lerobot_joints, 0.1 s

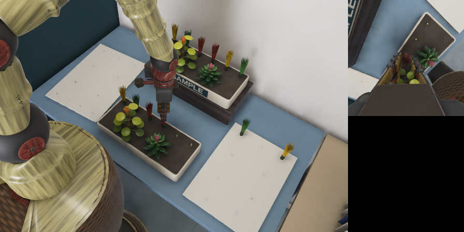R joints 7 7 58 94 1 20 44, 466 -50 153, 0 0 -100, -79 -61 -1, 27. Torso joints 377. Base. Camera -54 -436 1053, 48 32 -82, 58 -81 3
{"j1.pos": 6.9, "j2.pos": 7.5, "j3.pos": 58.2, "j4.pos": 93.9, "j5.pos": 1.0, "j6.pos": 20.1, "j7.pos": 44.2, "grip.pos": 20, "t1.pos": 377.3, "forward.pos": 0.0, "left.pos": 0.0, "turn_left.pos": 0.0}

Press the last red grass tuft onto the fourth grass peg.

{"j1.pos": 7.1, "j2.pos": 7.9, "j3.pos": 58.5, "j4.pos": 93.6, "j5.pos": 1.3, "j6.pos": 19.4, "j7.pos": 43.8, "grip.pos": 0, "t1.pos": 377.2, "forward.pos": 0.0, "left.pos": 0.1, "turn_left.pos": 0.0}
